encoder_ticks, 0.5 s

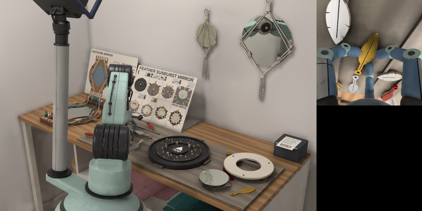R joints -41 60 59 -8 55 -124, 468 435 15, 0 -1 -100, -98 18 -1, 30, tips 0 -26 133, 18 12 132, -18 12 132. Torso joints 259. Base. Camera -851 -894 950, 71 59 -38, 64 -77 -2
1579,2732,2719,1959,2673,635,30,0,-26,133,18,12,132,-18,12,132,259,0,0,2048

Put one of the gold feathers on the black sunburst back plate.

1580,2668,2752,1963,2703,629,15,0,-19,129,16,5,130,-16,5,129,259,0,0,2048
